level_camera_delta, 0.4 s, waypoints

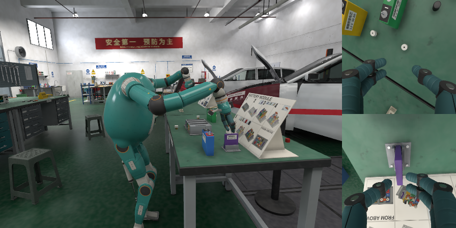R 300 264 919, 34 94 2, -7 1 100, 24, tips 0 -21 146, 12 20 146, -12 20 146. L 196 174 1670, 32 95 5, -85 31 -44, 46, tips 0 32 146, 12 -31 147, -12 -31 147. Base. Camera 378, 0 19 98, 100 3 0

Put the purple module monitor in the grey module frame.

R500539502500500500491t500505500i500497501m500497501 L500500500500500500499t500500500i500500500m500500500
